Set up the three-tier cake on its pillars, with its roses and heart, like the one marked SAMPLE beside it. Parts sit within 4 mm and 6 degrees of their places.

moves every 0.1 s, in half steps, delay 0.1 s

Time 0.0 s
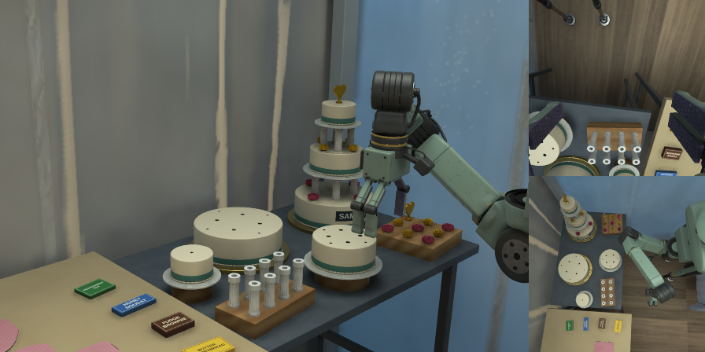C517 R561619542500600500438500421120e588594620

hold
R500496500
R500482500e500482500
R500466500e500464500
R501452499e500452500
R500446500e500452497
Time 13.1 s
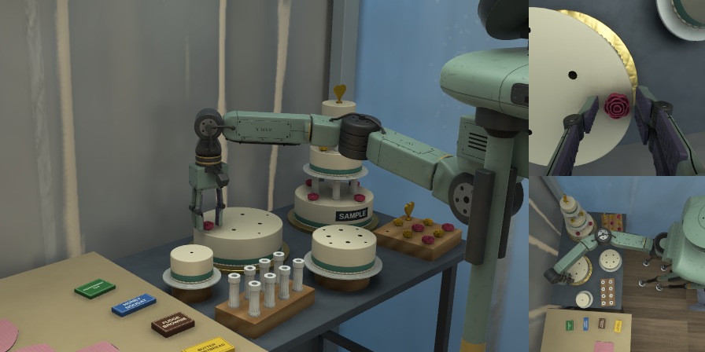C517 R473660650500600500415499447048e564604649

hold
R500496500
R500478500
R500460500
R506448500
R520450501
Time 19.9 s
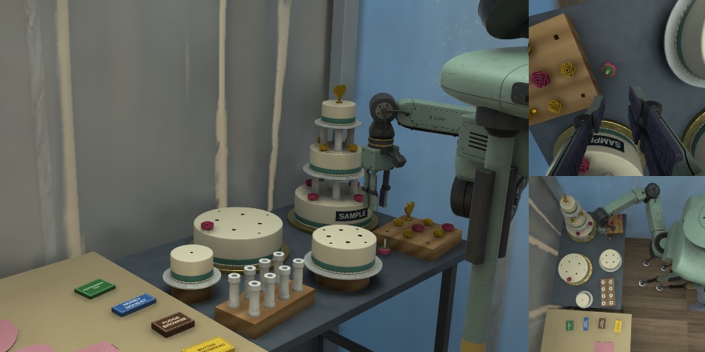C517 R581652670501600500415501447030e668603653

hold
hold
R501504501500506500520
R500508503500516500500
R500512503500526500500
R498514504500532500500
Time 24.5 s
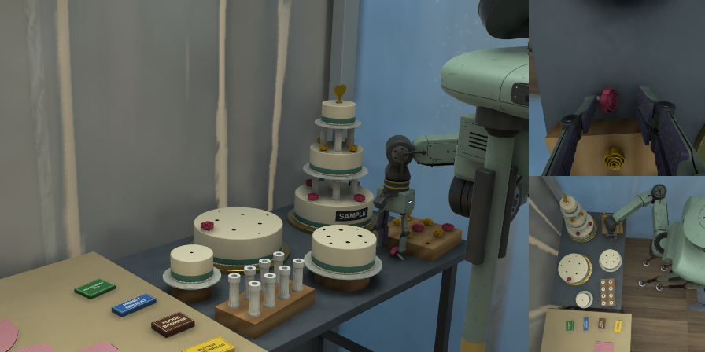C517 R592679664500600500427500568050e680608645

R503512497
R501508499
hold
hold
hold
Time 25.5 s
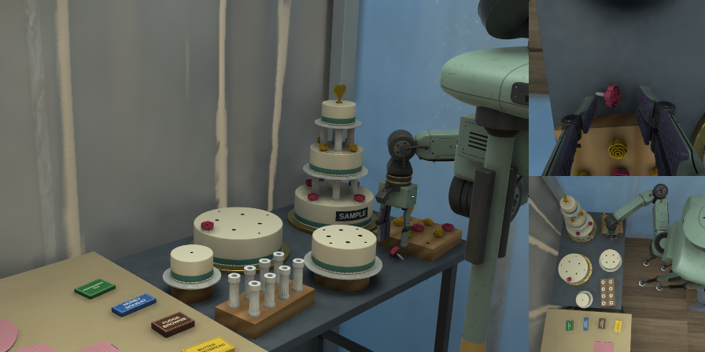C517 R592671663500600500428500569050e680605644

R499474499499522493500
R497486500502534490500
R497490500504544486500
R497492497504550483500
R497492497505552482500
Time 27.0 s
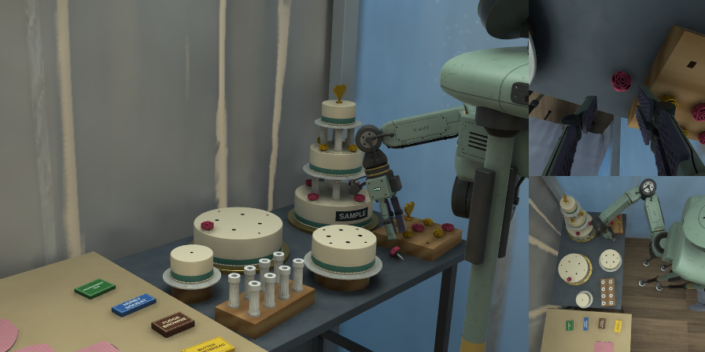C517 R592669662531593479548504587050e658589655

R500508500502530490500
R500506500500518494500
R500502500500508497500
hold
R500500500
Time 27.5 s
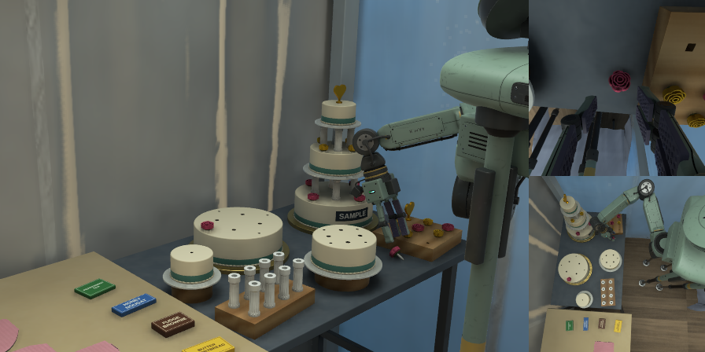C517 R592671662532591475562500579050e657589656

R500500500500500500500
R500504500500500500495
R501516501503502503500
R503528503504502504500
R503538503504502504500
R501540501
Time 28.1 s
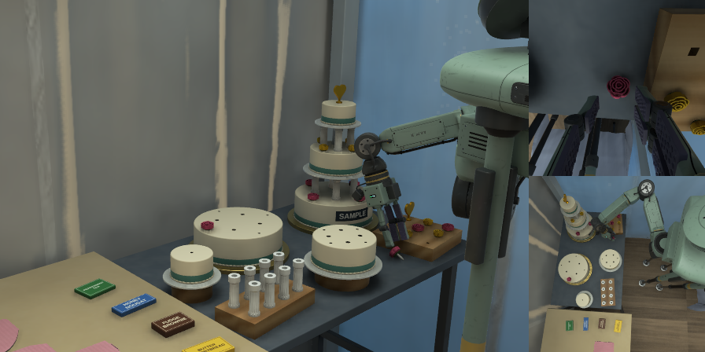C517 R592676663530593476563500578045e658592656

R500536500
R499528499
R500518500
hold
hold
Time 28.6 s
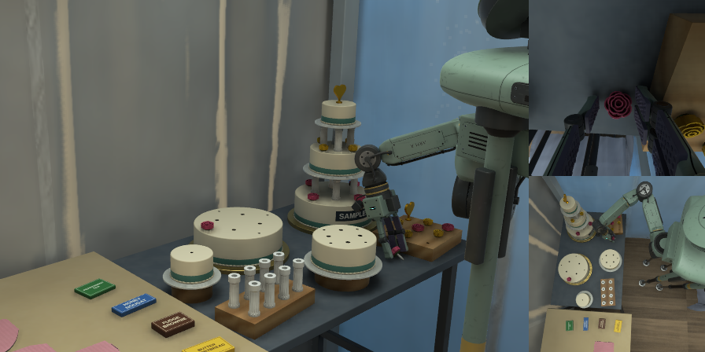C517 R592682663529593477563500578045e657595657

R500500500499500501485
hold
hold
hold
hold
hold
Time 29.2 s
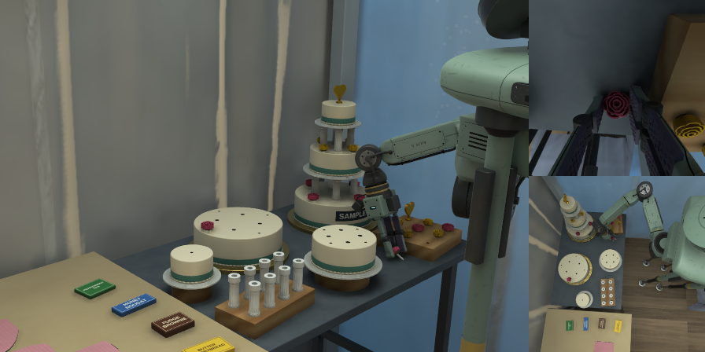C517 R593682663529593476563500578031e658595657

R500498500
R500488500
R500474500
R500462500
R500454500
R500460500
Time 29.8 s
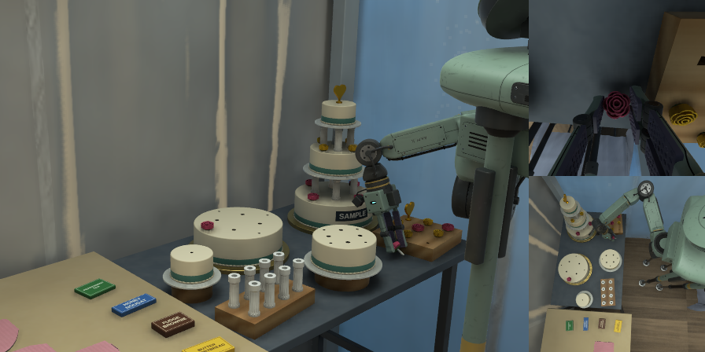C517 R592674663529593476563501578031e659591656

R500472500
R500486500
hold
hold
hold
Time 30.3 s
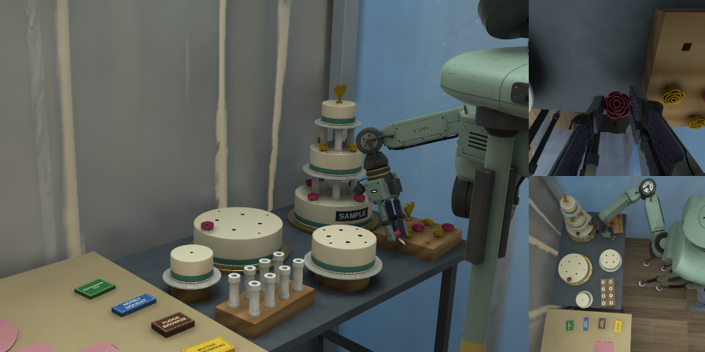C517 R592671663529593476563501578031e659589655

R483492502503498506500
R462484505505494514500
R434470508512490525500
R413460511514488533500e500506503
R397452515518484541500
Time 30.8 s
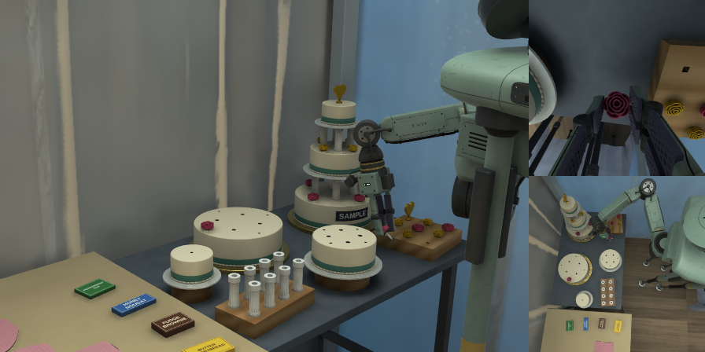C517 R580665664515598484557505582031e658589655

R386450517522482545500
R380452520526482547500
R376458524526480547500
R377470528523480546500
R369478535523478549500
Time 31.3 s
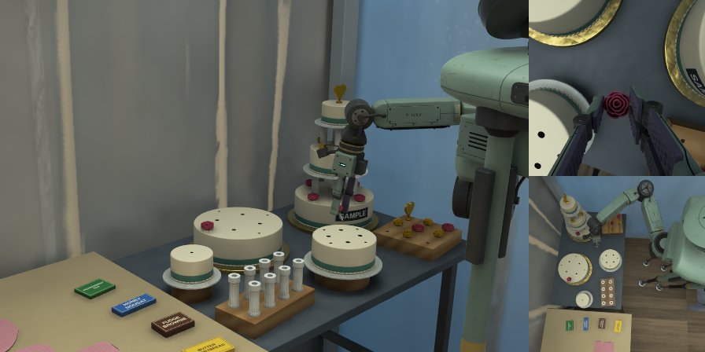C517 R549654669476597503539507592031e654593658

R371488536522478548500
R371494533520478546500
R385504528519478542500
R403510524517480536500
R430512518513486526500
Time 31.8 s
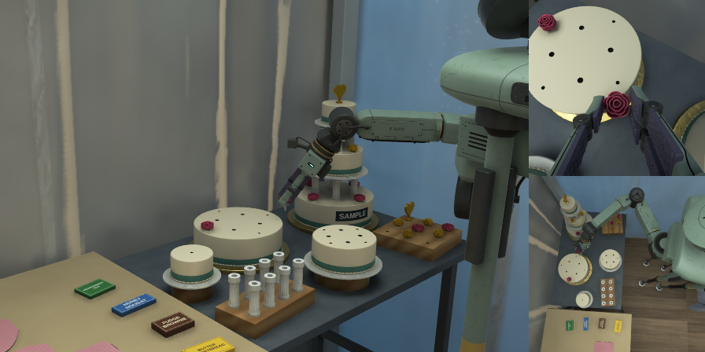C517 R518653677440580509518503598031e644608664

R456512511509492516500
R478508506505496509500
hold
hold
hold
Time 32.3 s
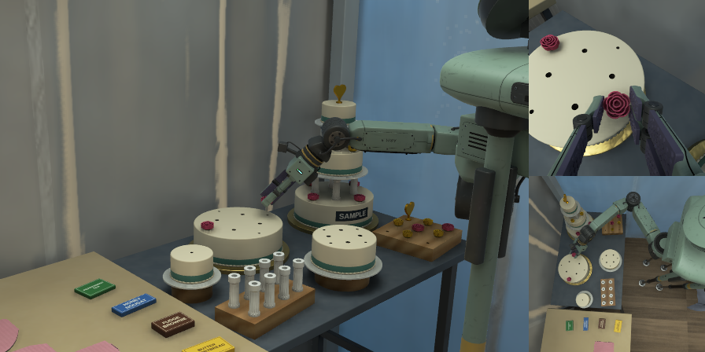C517 R512654678434574510514500599031e642612665

R503506500
R504512499499500501500
R501514499
R500514500
R500514500
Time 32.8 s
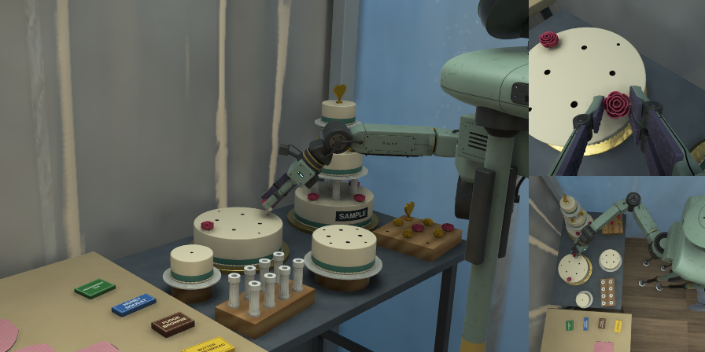C517 R512657678433574509514501599031e643614665

R500514500
R500514500
R500512500
hold
hold
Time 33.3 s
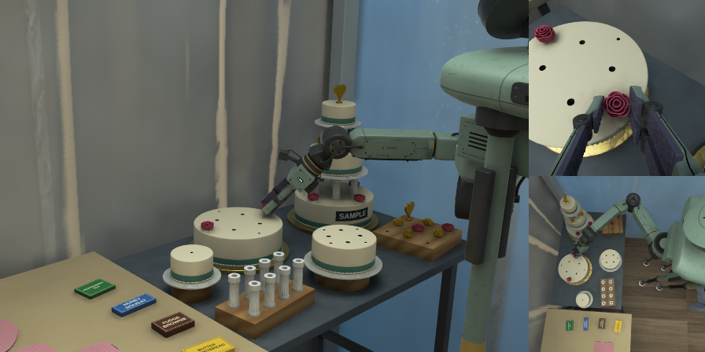C517 R512659678433574509514500599031e643615665

R500502500
hold
R500500500500500500517
hold
hold
hold
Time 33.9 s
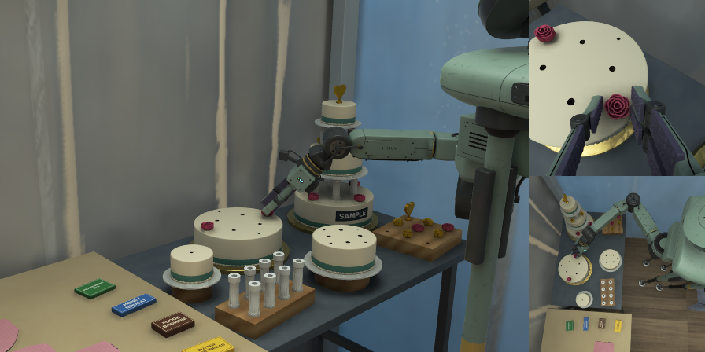C517 R512660678433574509514500599043e643615665

hold
hold
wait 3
R500498500
R500480500
R500460500
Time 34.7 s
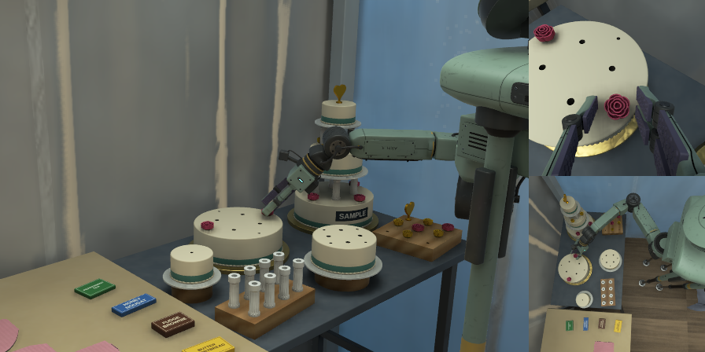C517 R512658678433574509514500599048e643614665

R506454500
R517460501
R545474502500502497500
R576484504499504493500
R609496507499504490500
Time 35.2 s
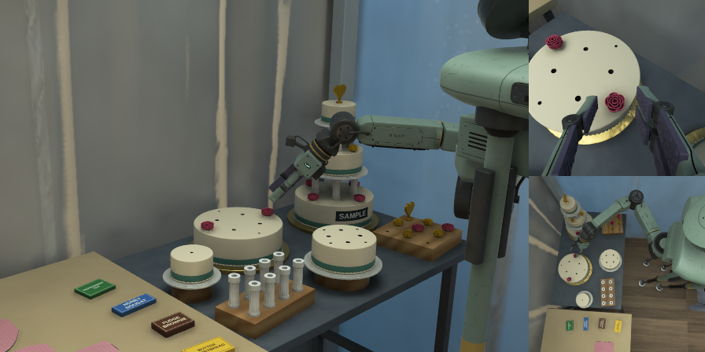C517 R521649678435575510516500599048e650609663

R630502506499506487500
R640508508499508484500
R645512509499510482500
R644516510498512477500
R641518510496514474500
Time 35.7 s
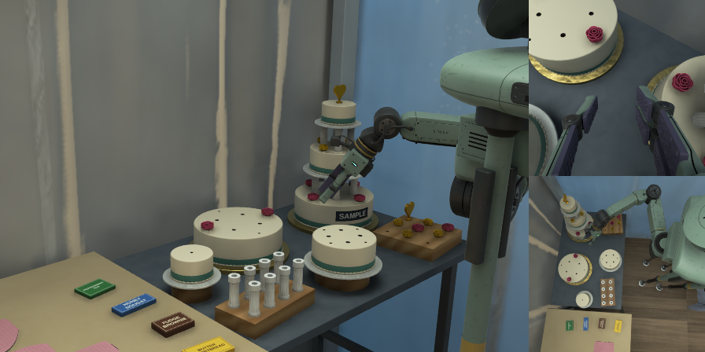C517 R557651681448584515524497597048e676606648

R642520511493514471500
R645522514489514467500
R645524517485514462500
R642524517482514459500
R629524518481512458500
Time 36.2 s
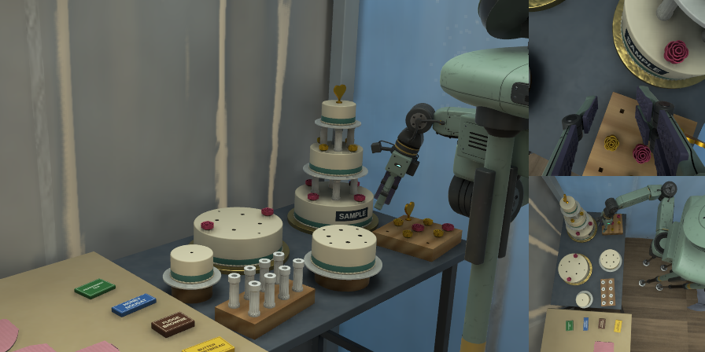C517 R594657685476596511535498594048e688597634

R612520517479508459500
R583516511483506469500
R556510508488504478500
R528506504
hold
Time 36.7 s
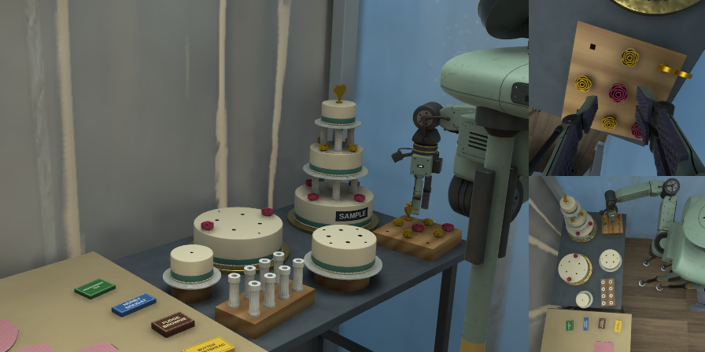C517 R613660688499600500539500592048e686591634

hold
R500500500
R500502500
R500516500
R499532499500500497500
R499546499
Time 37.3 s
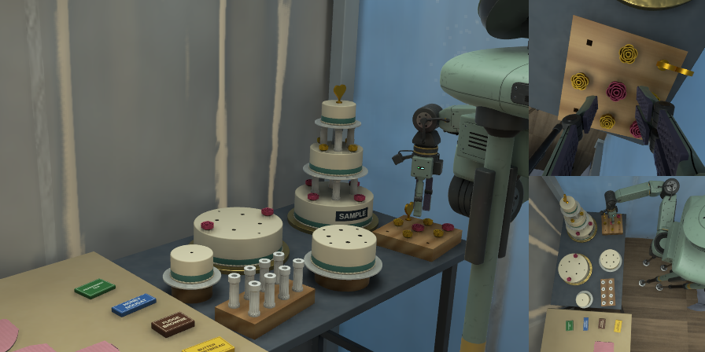C517 R613665688501600500539500592048e686592635

R500552500
R501548499
R500534500
R500516500
R500506500
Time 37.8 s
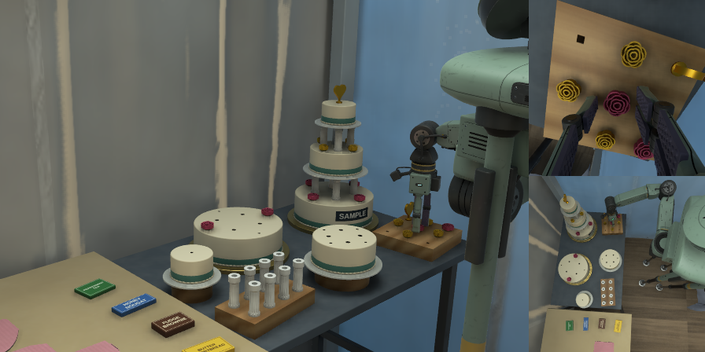C517 R613674688501600500539499592048e686597636

hold
hold
R500500500500500500482
hold
hold
hold
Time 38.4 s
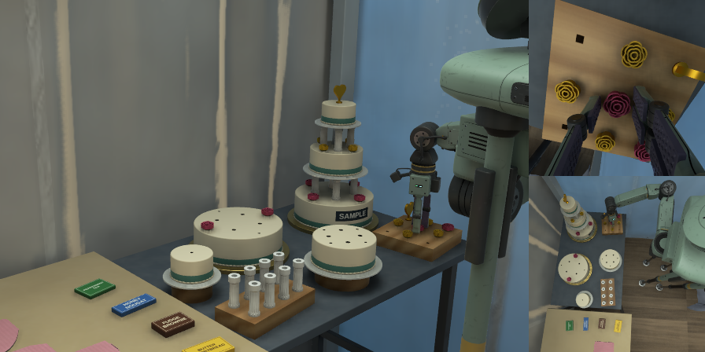C517 R613674688501600500539499592032e686597636

hold
hold
R500488500
R500468500
R494450500
R482442501
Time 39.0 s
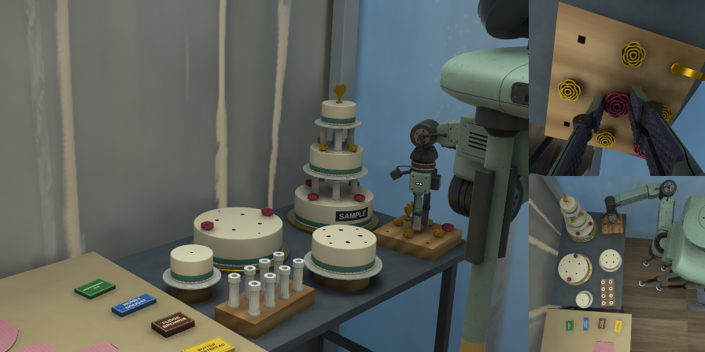C517 R613670688501600500539499592031e686594635

R456444499
R424450499
R401460498
R390468497
R390474497
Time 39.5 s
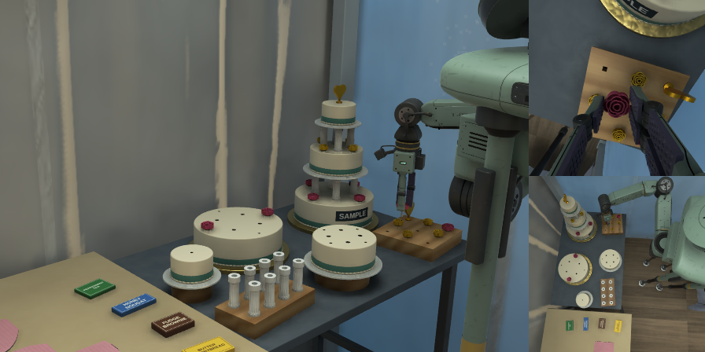C517 R596657687501600500539499592031e673587645

R384474497
R384478497
R387480497
R387480497500500503500
R384480497
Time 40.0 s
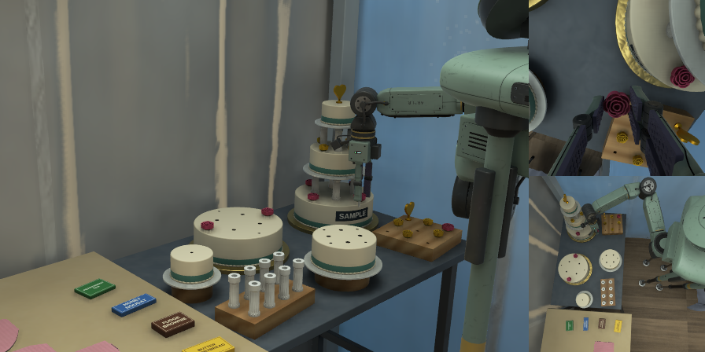C517 R563650686501600500539500592031e648584658

R384482497
R388486499
R384486497
R384486497
R384488497
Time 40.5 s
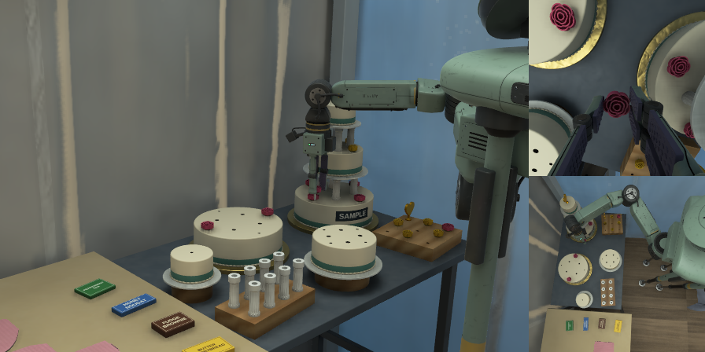C517 R536646685501600499539500592031e620584663

R385490499
R387494497
R384496497
R385502499
R387506500
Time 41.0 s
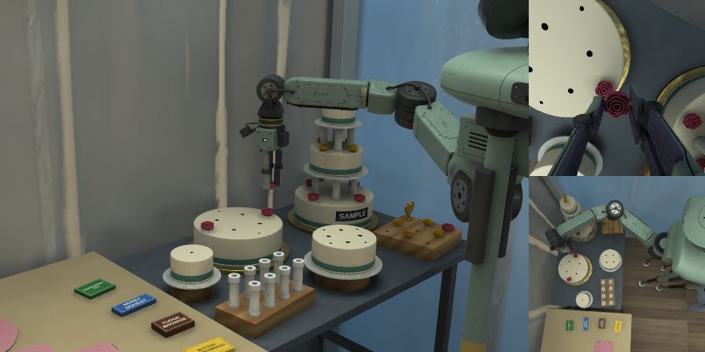C517 R505644683501600499539500592031e588589659

R388514499
R394526499
R416534500
R448536502
R477528505
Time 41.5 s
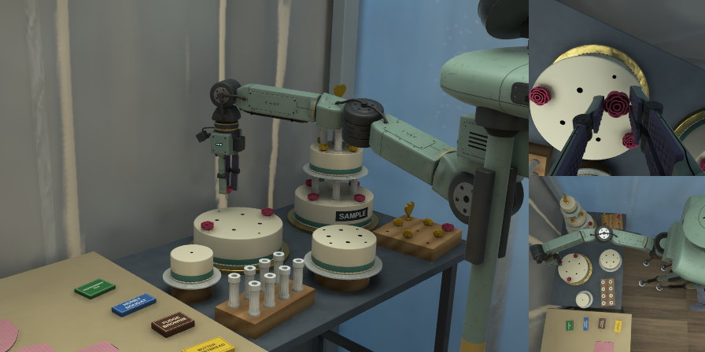C517 R479650682501600499539500592031e560598644

hold
hold
hold
R500500500
R499504501
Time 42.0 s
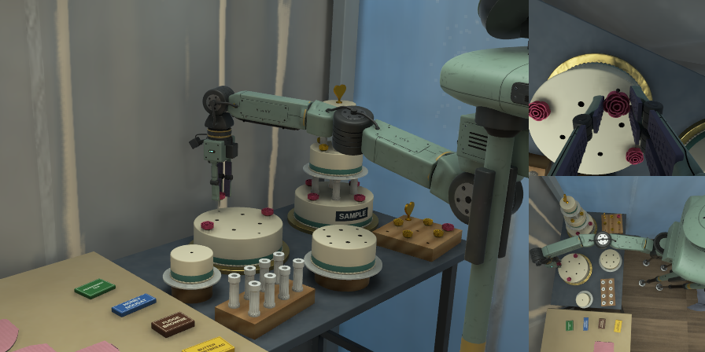C517 R478652683500600500539500592031e559599644

R498512504
R498520504
R500522503
R500524500
R500524500
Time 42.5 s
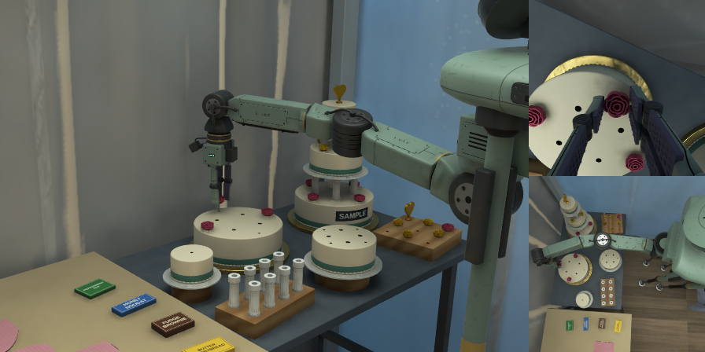C517 R478656683500600500539500592031e559601644

R500524500
R500520500
R500514500
R500506500
hold
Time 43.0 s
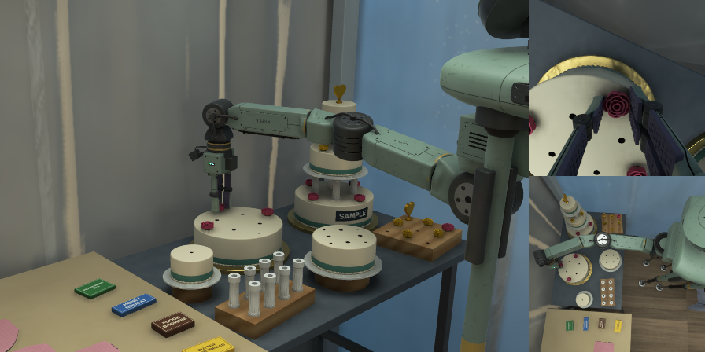C517 R478661683500600500539500592031e559603645

hold
R500502500500500500517
hold
R500500500
hold
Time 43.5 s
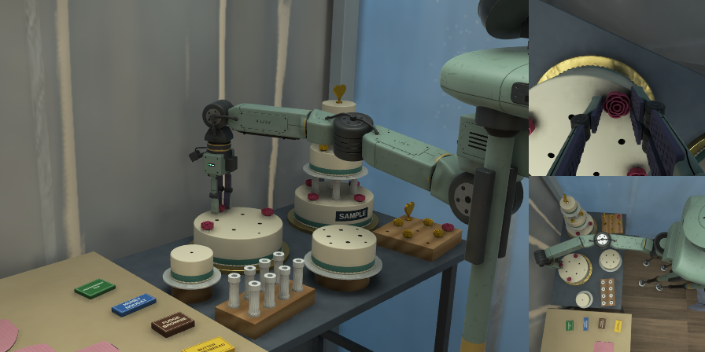C517 R478661683500600500539500592042e559603645

hold
hold
R500488500
R500468500
R506450500
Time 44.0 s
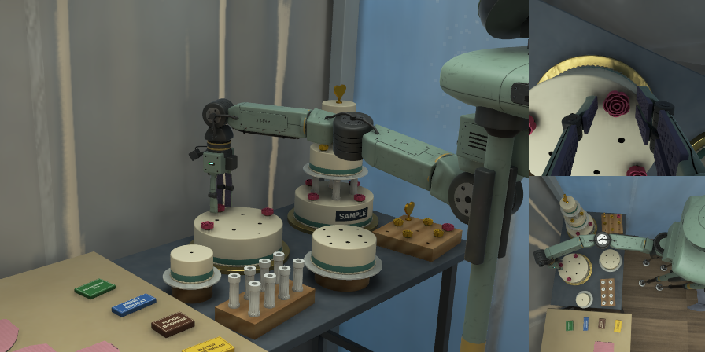C517 R478658683500600500539500592048e559602644

R514442501
R538444503
R571454503
R599468505
R613476503
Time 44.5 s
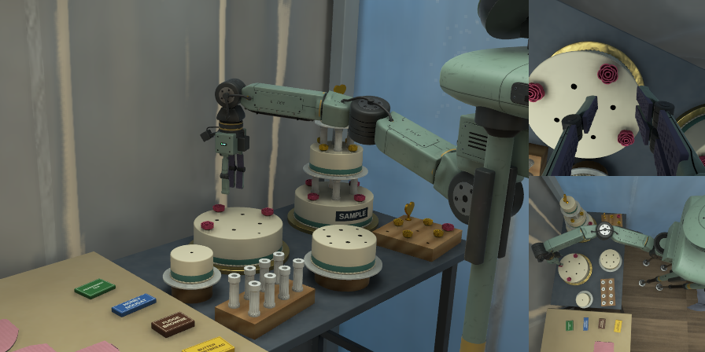C517 R491646684500600501539499592048e576592654

R613484503
R613490503
R616494503
R616496503
R617498504
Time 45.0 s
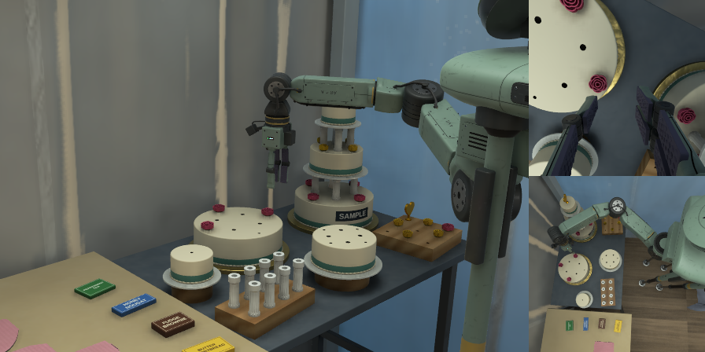C517 R521643685500600501539499592048e609585663

R619502506
R614502504e606508498
R614504504e609524495
R617506504e608522488
R614506504
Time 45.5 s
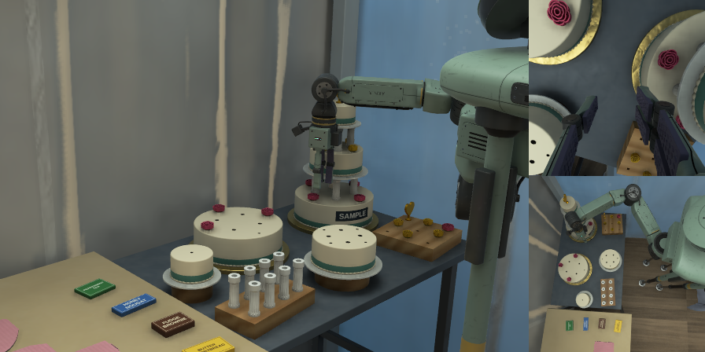C517 R552643687500600501539500592048e639587662

R613506503
R616508503
R614510504
R616510506
R614510504
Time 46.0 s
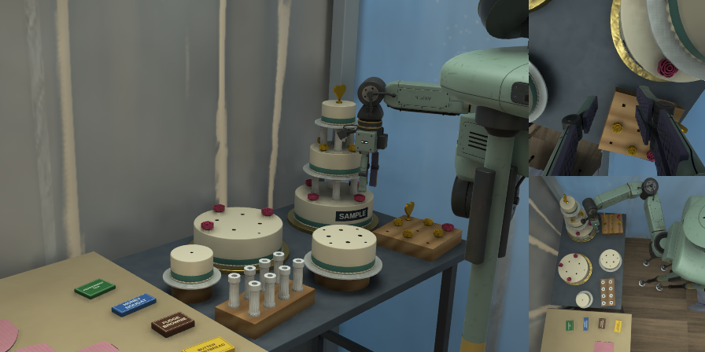C517 R582645688500600500539500592048e664589652

R616512503
R613514503
R614516504
R612518504
R609522504e554506438
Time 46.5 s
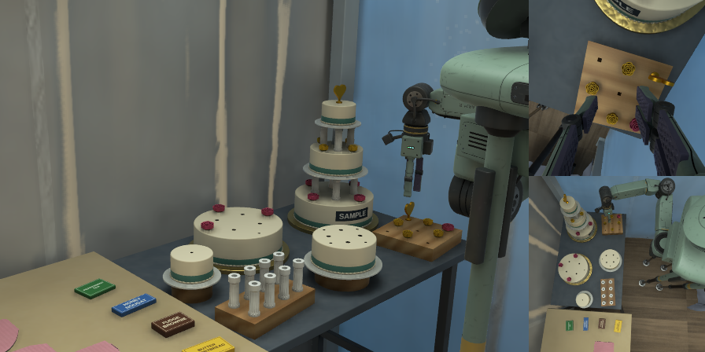C517 R612649690500600500539500592048e685593636

R607530502e548510440
R600538504e542516445
R578542502
R547540501
R521530500
